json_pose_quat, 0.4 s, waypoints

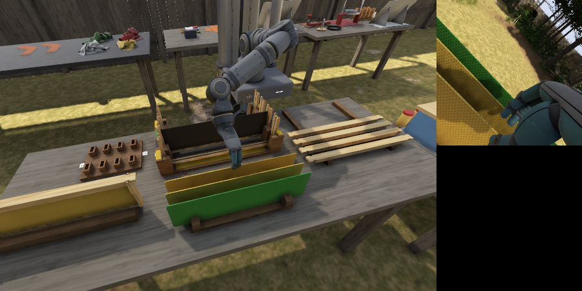R 582 -250 154, 12 0 -99, 99 0 12, 24, tips 13 21 105, 17 58 105, 3 57 105. Base. Camera 971 -385 613, -71 16 -69, 25 97 -3
{"arm": {"position": [0.582, -0.250, 0.154], "rotation": [0.040, 0.707, 0.705, 0.043], "gripper": 0.024, "thumb": [0.013, 0.021, 0.105], "index": [0.017, 0.058, 0.105], "middle": [0.003, 0.057, 0.105]}, "base": [0.000, 0.000, 0.000]}

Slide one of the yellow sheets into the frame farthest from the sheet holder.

{"arm": {"position": [0.583, -0.251, 0.147], "gripper": 0.017, "thumb": [0.013, 0.028, 0.105], "index": [0.017, 0.053, 0.105], "middle": [0.004, 0.052, 0.105]}}
